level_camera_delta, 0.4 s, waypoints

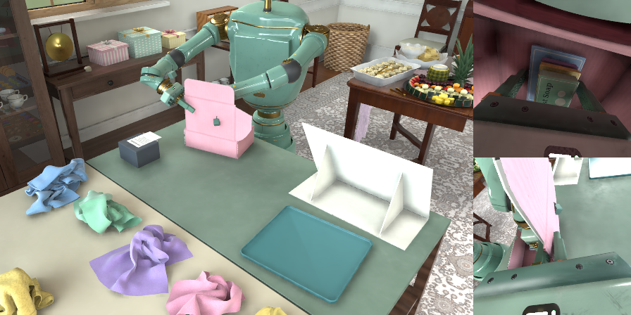R -170 663 1473, 80 53 -28, -33 0 -94, 8. L -55 827 1501, 0 100 0, -91 0 42, 97. Base. Camera 1625, 0 52 86, 100 -1 0

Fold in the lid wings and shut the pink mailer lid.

R499501500500500500492 L502454500500500500500 B500500500
